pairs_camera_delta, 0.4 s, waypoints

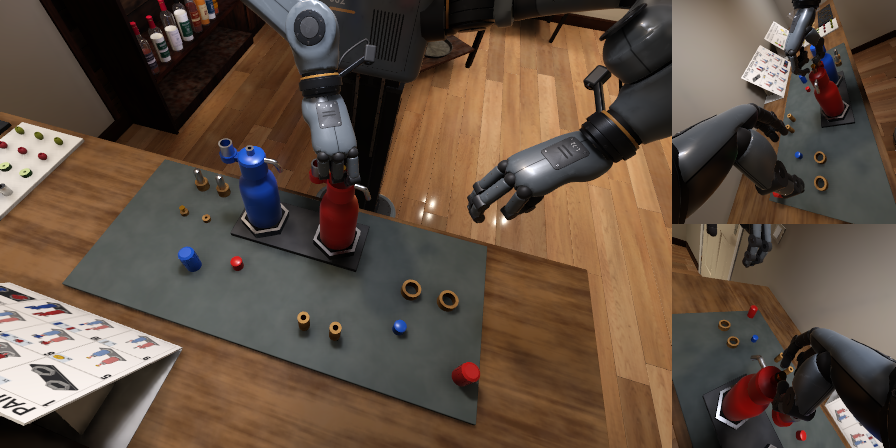R 6 -89 594, -1 55 83, 23 81 -53, 9, tips 17 29 108, 26 64 109, 6 43 74, -13 40 65. L 253 -30 508, -4 55 83, 97 -18 17, 69, tips 17 -4 124, 27 -89 125, 6 -89 125, -13 -41 66. Base. Camera 704, 4 -55 -83

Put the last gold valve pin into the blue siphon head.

R: position x=+1 y=-18 z=-27 grip=-1 thumb thumb_x=+0 thumb_y=+0 thumb_z=-1 index index_x=-1 index_y=+1 index_z=+0 middle middle_x=+0 middle_y=+0 middle_z=+1 ring ring_x=+0 ring_y=+0 ring_z=+2 | L: position x=+0 y=+0 z=+0 thumb thumb_x=+0 thumb_y=+1 thumb_z=+0 index index_x=+0 index_y=+0 index_z=+0 middle middle_x=+0 middle_y=+0 middle_z=+0 ring ring_x=+0 ring_y=+0 ring_z=+0 | base forward=+0 left=+0 turn_left=+0.0
